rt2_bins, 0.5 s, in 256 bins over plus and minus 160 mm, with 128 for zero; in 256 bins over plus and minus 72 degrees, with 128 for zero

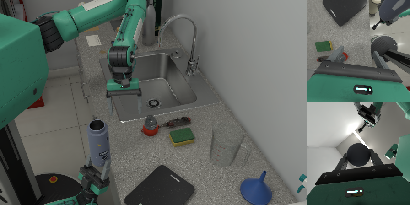R 473 0 1060, 10 40 91, -97 26 -1, 67. L 467 184 1123, 20 -22 -95, -87 -49 -7, 95. Camera 912 -531 1911, -32 68 -66, 89 45 4

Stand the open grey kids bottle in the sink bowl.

0 128 128 128 128 128 128 123 109 62 188 110 120 149 28
